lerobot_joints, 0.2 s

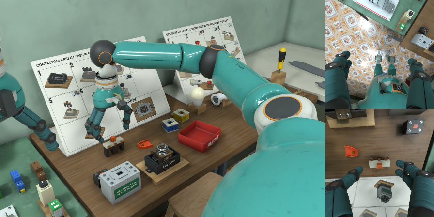R joints 101 75 -58 94 93 -98 -25, 554 -285 83, 0 0 -100, 37 93 0, 75, tips 0 -48 146, 12 44 147, -12 44 147. L joints 130 57 -54 102 -64 115 -7, 428 99 276, 0 0 -100, 0 -100 0, 126, tips 0 75 145, 12 -74 147, -12 -74 147. Torso joints 357. Base. Camera 78 290 557, 41 -77 -48, -89 -47 -1
{"right_j1.pos": 101.5, "right_j2.pos": 74.5, "right_j3.pos": -58.1, "right_j4.pos": 93.7, "right_j5.pos": 93.3, "right_j6.pos": -97.9, "right_j7.pos": -24.7, "right_grip.pos": 59, "right_thumb_x.pos": 0.0, "right_thumb_y.pos": -47.8, "right_thumb_z.pos": 145.6, "right_index_x.pos": 11.5, "right_index_y.pos": 44.1, "right_index_z.pos": 146.9, "right_middle_x.pos": -11.5, "right_middle_y.pos": 44.2, "right_middle_z.pos": 146.9, "left_j1.pos": 130.4, "left_j2.pos": 57.1, "left_j3.pos": -53.8, "left_j4.pos": 101.6, "left_j5.pos": -64.3, "left_j6.pos": 114.9, "left_j7.pos": -6.9, "left_grip.pos": 100, "left_thumb_x.pos": 0.0, "left_thumb_y.pos": 75.1, "left_thumb_z.pos": 145.4, "left_index_x.pos": 11.5, "left_index_y.pos": -74.1, "left_index_z.pos": 146.5, "left_middle_x.pos": -11.5, "left_middle_y.pos": -74.1, "left_middle_z.pos": 146.5, "t1.pos": 357.3, "forward.pos": 0.0, "left.pos": 0.0, "turn_left.pos": 0.0}

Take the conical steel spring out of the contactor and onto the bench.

{"right_j1.pos": 100.2, "right_j2.pos": 79.4, "right_j3.pos": -56.1, "right_j4.pos": 102.1, "right_j5.pos": 96.2, "right_j6.pos": -98.4, "right_j7.pos": -20.6, "right_grip.pos": 60, "right_thumb_x.pos": 0.0, "right_thumb_y.pos": -47.4, "right_thumb_z.pos": 145.6, "right_index_x.pos": 11.5, "right_index_y.pos": 46.1, "right_index_z.pos": 146.8, "right_middle_x.pos": -11.5, "right_middle_y.pos": 46.3, "right_middle_z.pos": 146.8, "left_j1.pos": 130.4, "left_j2.pos": 57.1, "left_j3.pos": -53.8, "left_j4.pos": 101.6, "left_j5.pos": -64.3, "left_j6.pos": 114.9, "left_j7.pos": -6.9, "left_grip.pos": 100, "left_thumb_x.pos": 0.0, "left_thumb_y.pos": 75.1, "left_thumb_z.pos": 145.4, "left_index_x.pos": 11.5, "left_index_y.pos": -74.1, "left_index_z.pos": 146.5, "left_middle_x.pos": -11.5, "left_middle_y.pos": -74.1, "left_middle_z.pos": 146.5, "t1.pos": 357.3, "forward.pos": 0.1, "left.pos": 0.0, "turn_left.pos": 0.0}
